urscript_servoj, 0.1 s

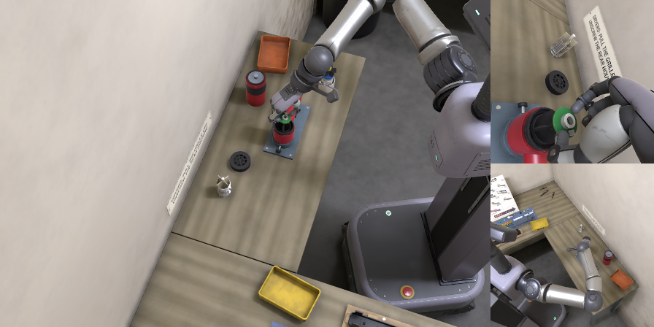R joints 123 74 56 124 -105 -51 35, 467 -183 115, 0 0 -100, 94 35 0, 16, tips 14 19 91, 14 58 92, 5 37 56, -8 34 50. Torso joints 713. Camera 627 664 1480, -3 -47 -88, -99 11 -3
servoj([2.1389, 1.2935, 0.9695, 2.1678, -1.8296, -0.8846, 0.6090])
rq_move(204)
set_thumb([0.014, 0.019, 0.091])
set_index([0.014, 0.058, 0.092])
set_middle([0.005, 0.037, 0.056])
set_ring([-0.008, 0.034, 0.050])
set_torso([0.713])

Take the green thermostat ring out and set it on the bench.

servoj([2.1925, 1.2903, 1.0040, 2.1498, -1.6837, -0.9161, 0.4588])
rq_move(251)
set_thumb([0.014, 0.022, 0.090])
set_index([0.015, 0.052, 0.090])
set_middle([0.005, 0.037, 0.055])
set_ring([-0.008, 0.034, 0.049])
